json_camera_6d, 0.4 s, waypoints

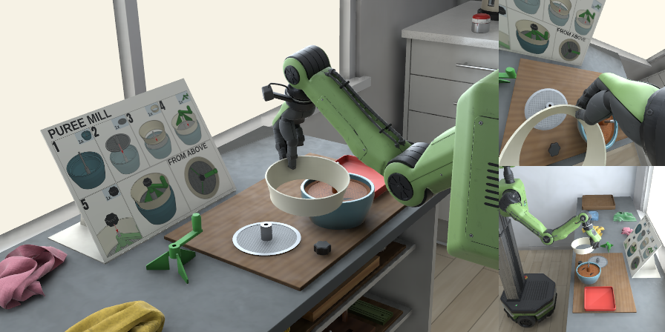R 84 -8 1482, 12 97 20, -30 -16 94, 0, tips 15 40 124, 23 50 125, 8 51 124, -10 43 55. Base. Camera 764, -5 -92 -40
{"arm": {"position": [0.084, -0.008, 1.482], "rotation": [-0.945, 0.177, -0.275, -0.302, -0.156, 0.940], "gripper": 0.000, "thumb": [0.015, 0.040, 0.124], "index": [0.023, 0.050, 0.125], "middle": [0.008, 0.051, 0.124], "ring": [-0.010, 0.043, 0.055]}, "base": [0.000, 0.000, 0.000]}

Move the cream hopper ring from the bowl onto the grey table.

{"arm": {"position": [0.015, 0.057, 1.423], "rotation": [-0.721, 0.309, -0.620, -0.663, -0.046, 0.748], "gripper": 0.000, "thumb": [0.020, 0.072, 0.106], "index": [0.019, 0.033, 0.116], "middle": [0.004, 0.036, 0.116], "ring": [-0.010, 0.042, 0.056]}, "base": [0.000, 0.000, 0.000]}
